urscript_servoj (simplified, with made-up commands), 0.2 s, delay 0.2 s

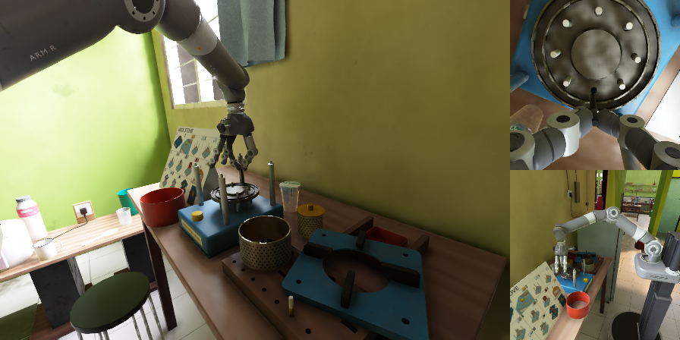R joints 9 54 38 66 -56 82 -100, 738 135 197, 0 0 -100, -25 97 0, 0, tips 0 -13 175, 30 106 172, 0 10 177, -30 97 176. Torso joints 925. Base. Camera 233 -449 400, 67 69 -28, 70 -71 -7
servoj([0.1488, 0.9432, 0.6575, 1.1538, -0.9690, 1.4354, -1.7428])
rq_move(255)
set_thumb([0.000, -0.013, 0.175])
set_index([0.030, 0.106, 0.172])
set_middle([0.000, 0.010, 0.177])
set_ring([-0.030, 0.097, 0.176])
set_torso([0.925])
set_base([0.000, 0.000, 0.0000])

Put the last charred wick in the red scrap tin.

servoj([0.1576, 0.9104, 0.6819, 1.1290, -0.9885, 1.5098, -1.7800])
set_thumb([0.000, 0.014, 0.160])
set_index([0.030, 0.108, 0.170])
set_middle([0.000, -0.030, 0.151])
set_base([0.000, 0.000, -0.0003])
